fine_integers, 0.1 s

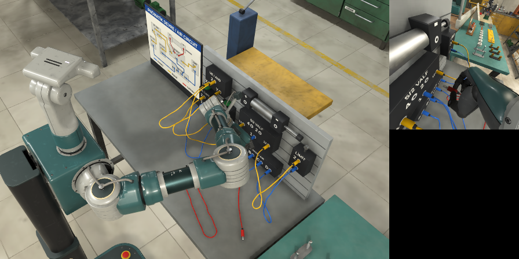R 628 -124 204, 41 8 -91, 3 -100 -7, 0, tips 19 36 106, 19 56 108, 7 45 63, -10 43 56, -22 42 51. Base. Camera -71 -716 1277, 41 53 -74, 79 -61 0
62847,-12382,20426,-29971,-191,-6483,0,1856,3607,10610,1875,5618,10779,681,4488,6273,-1000,4330,5589,-2240,4225,5084,0,0,0

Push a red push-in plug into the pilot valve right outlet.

64734,-12323,19803,-30019,-111,-6546,0,2095,5450,9467,2284,3875,9488,679,4486,6281,-1067,4314,5517,-2155,4173,5040,-1,1,-2
